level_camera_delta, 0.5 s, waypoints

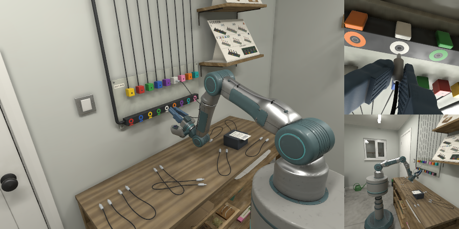R -42 417 1196, -62 -56 54, -65 0 -76, 12. Base. Camera 716, -3 35 94, 100 9 0

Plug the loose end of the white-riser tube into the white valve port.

R483495519500500500488
